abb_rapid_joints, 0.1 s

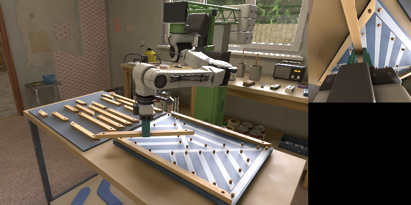R joints -66 82 84 84 -82 -95 25, 819 198 84, 0 -1 -100, -67 -75 0, 21. Torso joints 351. Base. Camera 1324 698 468, -69 -63 -35, -67 74 0
MoveAbsJ [-66.1,82.1,83.9,83.9,-81.8,-94.9,24.8], vmax, fine, tool0;
g_MoveTo 21.2;
Set_torso [350.6];
Set_base [0.0,0.0,0.0];

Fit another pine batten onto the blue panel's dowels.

MoveAbsJ [-72.2,81.6,83.1,82.6,-80.6,-96.0,22.9], vmax, fine, tool0;
g_MoveTo 0.3;
